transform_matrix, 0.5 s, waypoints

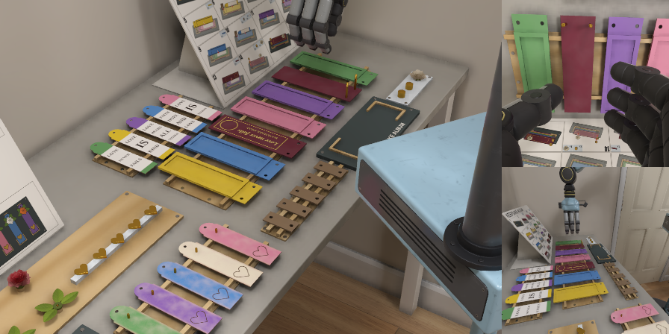R 682 5 140, -1 0 -100, -52 86 1, 48, tips 0 -37 176, 30 35 178, 0 35 178, -30 35 178. Camera -551 719 853, 73 -33 -60, -41 -91 -1
matrix: -0.855 -0.518 -0.011 0.682 -0.518 0.855 0.001 0.005 0.009 0.007 -1.000 0.140; gripper: 0.048; thumb: 0.000 -0.037 0.176; index: 0.030 0.035 0.178; middle: 0.000 0.035 0.178; ring: -0.030 0.035 0.178

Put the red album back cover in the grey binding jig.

matrix: -0.843 -0.538 -0.004 0.687 -0.538 0.843 -0.004 -0.009 0.006 -0.001 -1.000 0.091; gripper: 0.049; thumb: 0.000 -0.036 0.176
